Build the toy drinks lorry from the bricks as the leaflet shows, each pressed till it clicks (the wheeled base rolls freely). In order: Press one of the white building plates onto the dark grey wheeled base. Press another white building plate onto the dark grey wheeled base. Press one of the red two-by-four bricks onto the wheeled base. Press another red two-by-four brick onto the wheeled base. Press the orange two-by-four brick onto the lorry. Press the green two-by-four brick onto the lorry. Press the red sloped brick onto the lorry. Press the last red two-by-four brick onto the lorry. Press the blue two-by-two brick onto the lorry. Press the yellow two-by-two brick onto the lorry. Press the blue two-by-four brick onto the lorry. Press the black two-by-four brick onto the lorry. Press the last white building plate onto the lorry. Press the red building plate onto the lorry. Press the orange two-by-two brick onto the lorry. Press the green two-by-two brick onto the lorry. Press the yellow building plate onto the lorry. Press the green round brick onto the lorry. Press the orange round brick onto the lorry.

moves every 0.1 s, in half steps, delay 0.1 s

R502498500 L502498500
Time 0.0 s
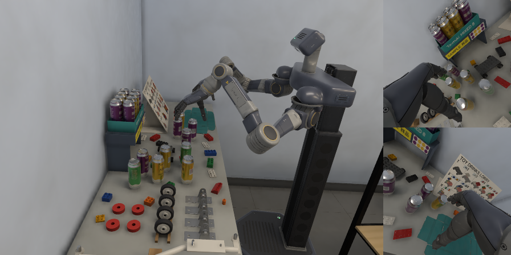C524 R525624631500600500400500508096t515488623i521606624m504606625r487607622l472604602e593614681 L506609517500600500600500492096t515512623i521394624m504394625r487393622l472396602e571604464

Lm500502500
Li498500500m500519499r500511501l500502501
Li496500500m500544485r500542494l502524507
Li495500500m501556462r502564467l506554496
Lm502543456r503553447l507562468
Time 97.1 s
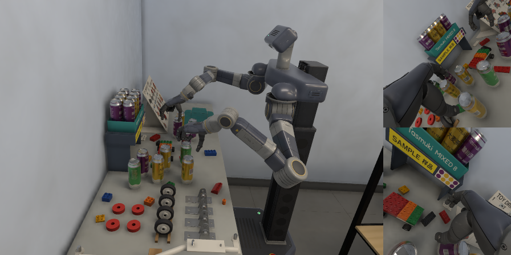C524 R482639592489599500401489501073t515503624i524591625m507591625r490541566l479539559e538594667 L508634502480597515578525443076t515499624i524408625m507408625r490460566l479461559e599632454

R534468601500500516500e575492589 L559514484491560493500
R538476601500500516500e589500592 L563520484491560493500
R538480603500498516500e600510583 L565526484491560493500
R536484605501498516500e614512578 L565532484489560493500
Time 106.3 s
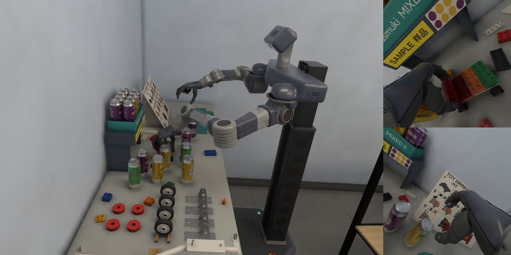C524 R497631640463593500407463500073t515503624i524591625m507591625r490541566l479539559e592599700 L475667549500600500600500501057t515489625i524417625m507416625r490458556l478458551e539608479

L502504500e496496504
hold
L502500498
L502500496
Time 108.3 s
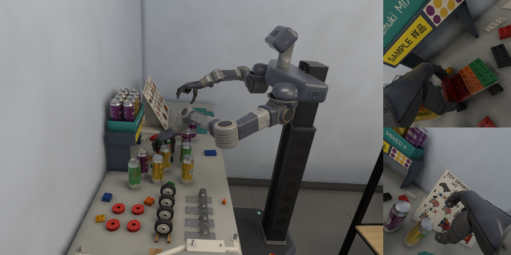C524 R497631641463593500407463500073t515503624i524591625m507591625r490541566l479539559e592599700 L475669548500600499600500501057t514488624i524416625m507416625r490458556l478458551e539609479

hold
hold
hold
Lt504460489m499519496r500499500
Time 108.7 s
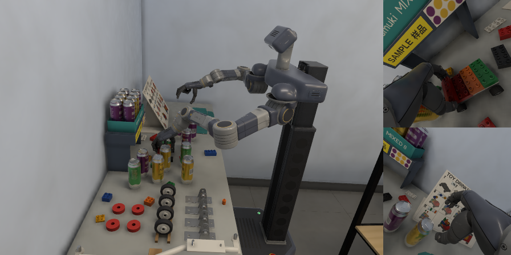C524 R497631641463593500407463500073t515503624i524591625m507591625r490541566l479539559e592599700 L475669548499600499600501501057t514488624i524416625m506416625r490457556l478458551e539609479

Lt503471495i499515499m499514498
L504504498t501491500i500504500m500504500r500499500
L502506498t500501500i500499500m500499500r500501500
L502502498t500502500i500498500m500498500r500501500
L504498500t500503500i500497500m500497500
L502494500t500504500i500496500m500496500l500500501
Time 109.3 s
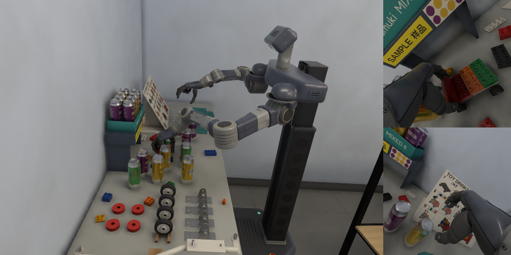C524 R497631641463593500407463500073t515503624i524591625m507591625r490541566l479539559e592599700 L475669548500600499600500501062t514491624i524414625m506414625r490458556l478458551e539609479

L502490500t501509500i500491500m500491500r500501502l500501501
L502480498t501506500i500494500m500494500r500502506l501502505
L502470498i500499500m500498500r500501505l501502506
L502464498t500500499m500503500e498478498
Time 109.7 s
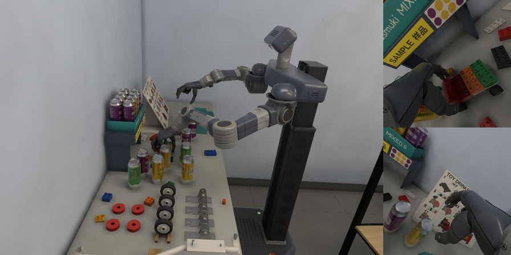C524 R497631640463593500407463500073t515503624i524591625m507591625r490541566l479539559e592599700 L475666548499600499600501501077t515498625i524407626m507406625r490460560l478460553e539607479

L502466500t500499500r500500502l500500503e496476500
L502478500r500500502l500500502
Lr500500502
Lr500500502
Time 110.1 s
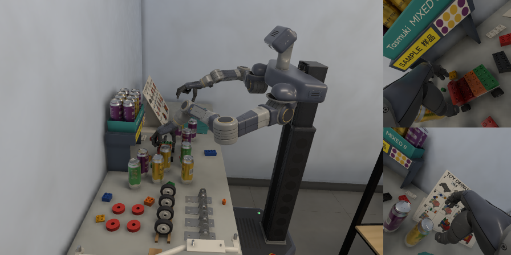C524 R497631640463593500407463500073t515503624i524591625m507591625r490541566l479539559e592599700 L475661548499600499600501501074t515498624i524409625m506409625r490460563l478460558e539604478

Lr500500502l500500501
R498500496500496500500t500498500i500501500m500501500 L502494498r500500502
R480508484499484494500 L502468498r500500502
R461516468501472488500 L505440493500500502500l501501501
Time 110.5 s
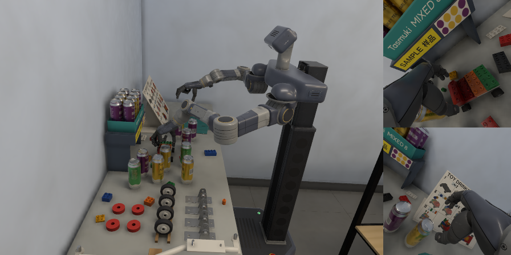C524 R495632639465594498407465495075t515502624i524592625m507591625r490541566l479539559e591598700 L475658548499600499600501501073t515497625i524409625m506409625r490460565l478460559e539603478

R441524453504458484500 L516420476501500506500e517462472
R429530444504450482500 L528412453501500510500
R424532441506448483500 L538422430500500516500
R422532439508446483500 L548442417500500520500
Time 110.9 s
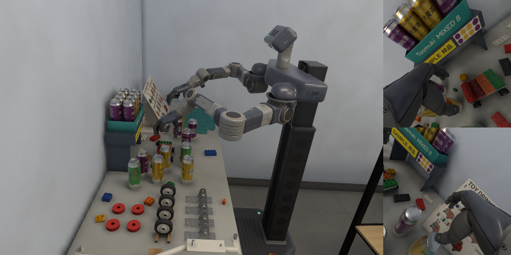C524 R480638628480598492410478461076t515501624i524592625m507592625r490541566l479539559e572593695 L480640539491600499600509501073t515497625i524409625m506409625r490460566l479461560e547596468

R422534437508446483500 L554458409500500522500
R426540437511446485500 L555468404500502524500e617502421
R428546440513448487500 L554478407502502524500e628506432
R432550444513450489500 L554486411502500522500e634520447
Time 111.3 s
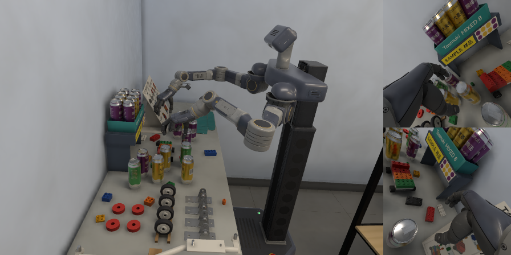C524 R464647615496600495431493427076t515501624i524592625m507592625r490541566l479539559e548600679 L491633519473596500596527500073t515497625i524409625m506409625r490460566l479461560e572596451

R450568456509460493500 L547492423500500518500e619528467
R467586471508474497500 L537494440499500514500e599526481
R483584490506488499500 L521496468501500508500e554516495
R496570500 Le516506499
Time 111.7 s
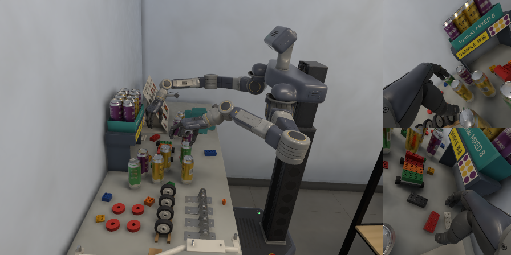C524 R456664607501600501449501414076t515501624i524592625m507592625r490541566l479539559e536609663 L498631505463593500593537500073t515497625i524409625m506409625r490460566l479461560e594602446

R499538506500500502500
R500512504
hold
hold
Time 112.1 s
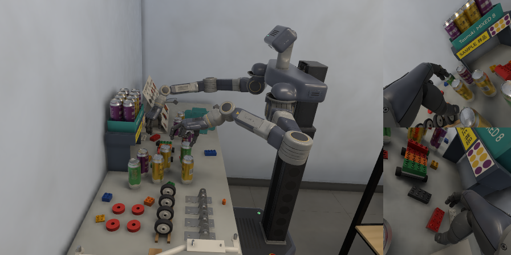C524 R455670608501600501449501414076t515501624i524592625m507592625r490541566l479539559e536612662 L498632506463593500593537500073t515497625i524409625m506409625r490460566l479461560e594602446

hold
L502498500
R502510500
R502532500
R502546498
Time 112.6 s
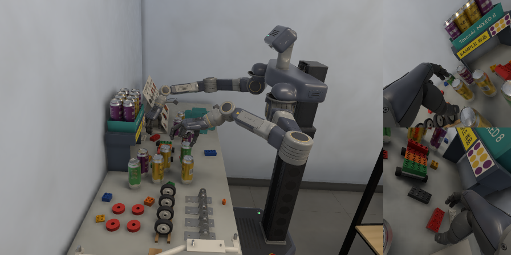C524 R455671607501600501449501414076t515501624i524592625m507592625r490541566l479539559e536614662 L498631505463593500593537500073t515497625i524409625m506409625r490460566l479461560e594601446

R502544500
R502532502
R504518502
R504508500
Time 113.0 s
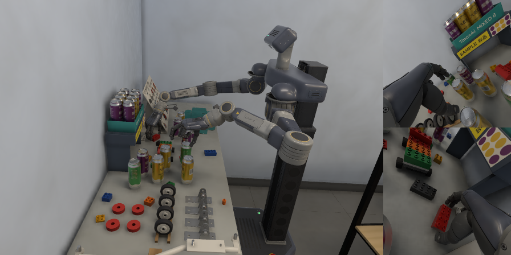C524 R455680607501600501449501414076t515501624i524592625m507592625r490541566l479539559e537618660 L498631505463593500593537500073t515497625i524409625m506409625r490460566l479461560e594601446

hold
hold
hold
Rt500507500i500495500m500495500
R502498502
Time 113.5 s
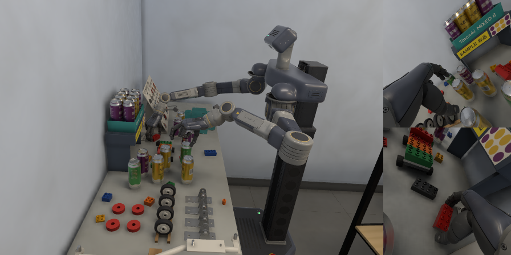C524 R455681607501600501449501414074t515502624i524591625m507591625r490541566l479539559e537618660 L498631505463593500593537500073t515497625i524409625m506409625r490460566l479461560e594601446

Rt500507500i500495500m500495500
Rt500506500i500495500m500495500
Rt500506500i500495500m500495500
Ri500495500m500495500
Rt500507500i499497500m500498500
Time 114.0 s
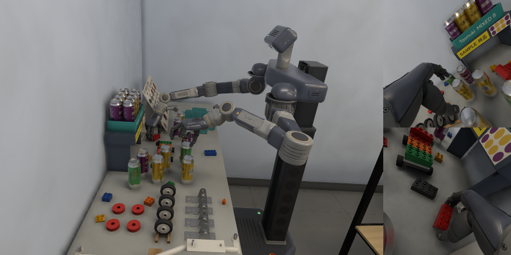C524 R455681607501600501449501414060t515509624i524584625m507584625r490541566l479539559e537618660 L498631505463593500593537500073t515497625i524409625m506409625r490460566l479461560e594601446

Rt501522498i499491500m499491499r500500498l500501498
Rt502536493i498484499m499485497r500500497l501500497
Rt503540491i499480498m499481496l501501497
Rt503540490i499479497m500480495r500500497l501501497
Ri499478497r500500497
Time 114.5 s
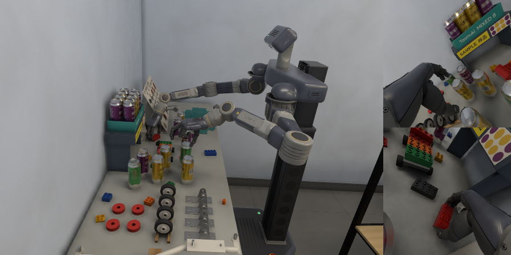C524 R455681607501600501449501414057t515512624i524584626m506584625r490541563l479540556e537618660 L498631505463593500593537500073t515497625i524409625m506409625r490460566l479461560e594601446

Rm500480495l500500498
Ri498479497r500500497l500500498
hold
R502486502r500501497l500501498
R502458500e499478508
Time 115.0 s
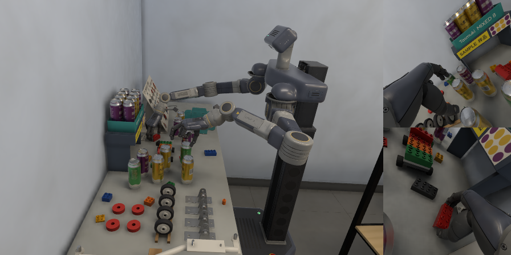C524 R456681607501600501449501414057t515512625i524584625m507584625r490541559l479540553e537618660 L498631505463593500593537500073t515497625i524409625m506409625r490460566l479461560e594601446

R502426500e493456513
R502400500r499501498l500501499
R502386500
R502384500
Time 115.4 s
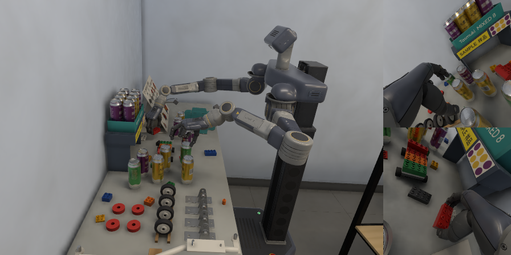C524 R455663607500600501449501414057t515512625i524584625m507584625r490542557l478541552e536607663 L498631505463593500593537500073t515497625i524409625m506409625r490460566l479461560e594602446

R503386494500504500500e496438502
R510390479500512500500e496432500
R518404458500526500500e502434502
R528424431500540500500e501432494
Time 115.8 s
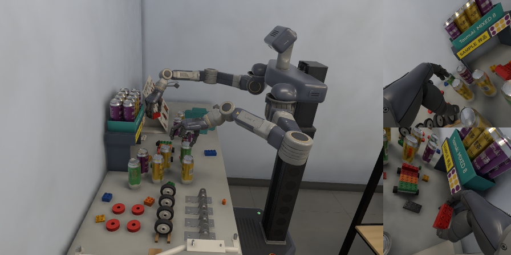C524 R456639604500600501443501418057t515512625i524584625m507584625r490542556l478542551e536593665 L498631505463593500593537500073t515497625i524409625m506409625r490460566l479461560e594601446

R536444414500552500500
R539462404500556500500
R539478402498558498500
R539490402498560498500e485434423
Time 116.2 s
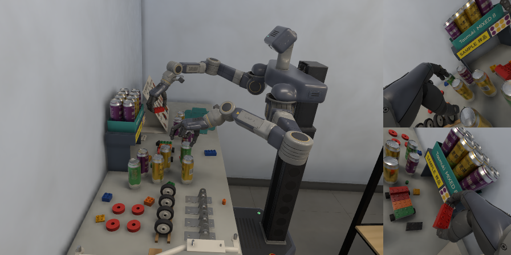C524 R464628585501600501417501445057t515512625i524584625m507584625r490542556l478542551e535577657 L498631505463593500593537500073t515497625i524409625m506409625r490460566l479461560e594602446

R539500404498560500500t505540489r500501499
R539510404500558500500e474484398
R536530412500554500500e472514398
R528562433498542500500e478526414
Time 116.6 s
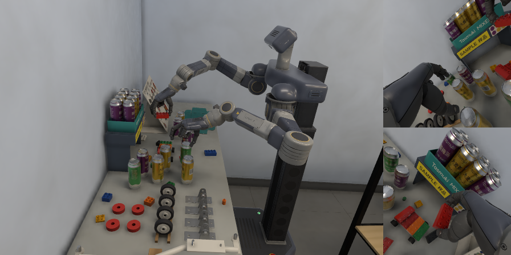C524 R472629563501600501401502485057t516512625i524584625m507584625r490543556l478542551e530572636 L498631505463593500593537500073t515497625i524409625m506409625r490460566l479461560e594601446

R518588460498526500500
R509604487500512500500
R504602500500504500500e486552481
R502582504e491540489
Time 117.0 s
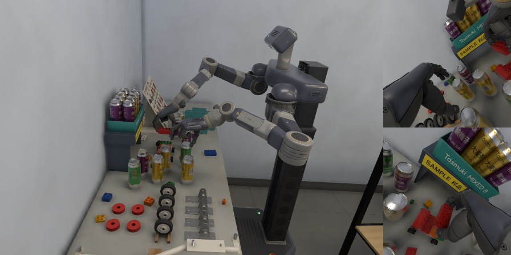C524 R475650556502600501400502503057t516512625i524584625m507584625r490543556l478542551e527582628 L498632505463593500593537500073t515497625i524409625m506409625r490460566l479461560e593601446

R504554502e495526494
R504524502t502539489
hold
hold
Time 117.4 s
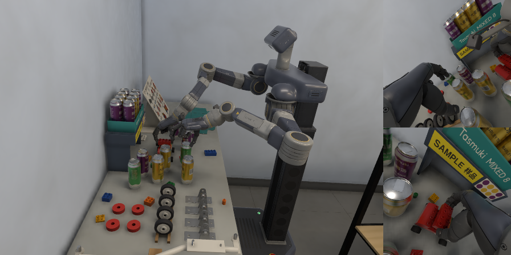C524 R475660555502600500400502503057t516512624i524584625m507584625r490543556l478542551e526585627 L498632505463593500593537500073t515497625i524409625m506409625r490460566l479461560e594601446

hold
hold
R500496502
hold
hold
